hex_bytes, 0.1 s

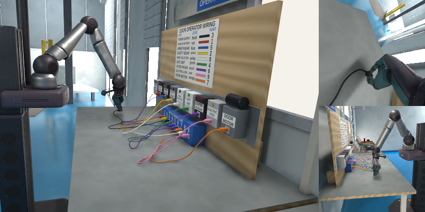R -240 349 1472, 31 93 20, -54 0 84, 3, tips 15 33 124, 16 59 125, 7 45 63, -10 43 56, -22 42 51. Base. Camera 392, 1 21 98, 100 -6 0

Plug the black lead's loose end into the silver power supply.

81C7F782F86180B8F6FFF800800800800800800800800800800800800800800800800800800
